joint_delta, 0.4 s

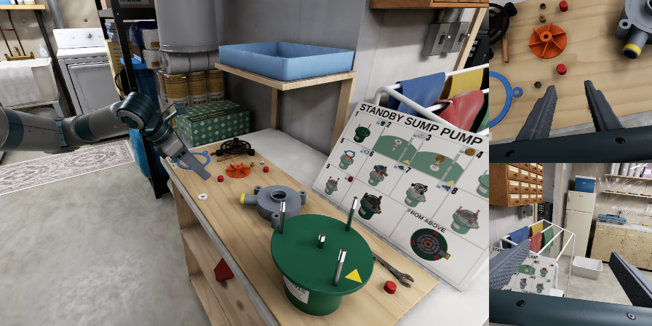R joints 46 74 8 141 -116 72 47, 520 -381 537, 98 19 -7, 18 -98 -3, 128. L joints 22 60 -23 139 -135 89 48, 528 348 78, 56 -3 -83, -6 -100 -1, 46. Torso joints 660. Base. Camera 298 -293 491, 44 74 -50, 86 -52 -1

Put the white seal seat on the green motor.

R501500498500499500500500 L454567508480641323249500 B500500500
